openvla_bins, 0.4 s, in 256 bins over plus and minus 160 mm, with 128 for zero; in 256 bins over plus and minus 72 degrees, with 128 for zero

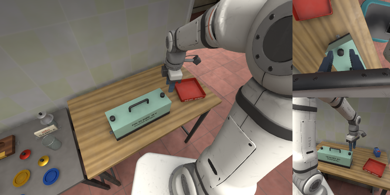R 109 -54 633, 1 60 80, 12 79 -60, 39. Base. Head 8 53. Camera 1410, 0 -61 -79

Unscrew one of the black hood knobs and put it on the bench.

109 132 134 128 134 136 90 128 128 128 128 128
